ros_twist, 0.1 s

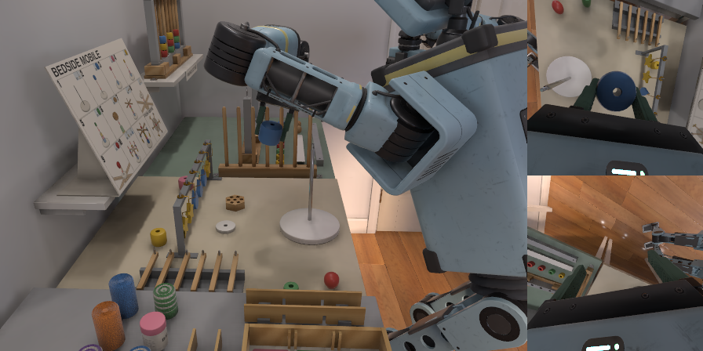R 404 -298 322, 0 0 -100, -100 3 0, 110. L 426 254 288, -8 41 -91, 75 62 22, 56. Base. Camera -339 911 653, 69 -58 -43, -64 -77 -1

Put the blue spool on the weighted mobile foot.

right_twist: {linear: {x: 0.000, y: 0.000, z: 0.000}, angular: {x: 0.00, y: 0.00, z: 0.00}}
right_gripper: {position: 0.110}
left_twist: {linear: {x: -0.208, y: -0.139, z: 0.040}, angular: {x: -0.20, y: 0.34, z: 1.26}}
left_gripper: {position: 0.046}
cmd_vel: {linear: {x: 0.000, y: 0.000}, angular: {z: 0.00}}
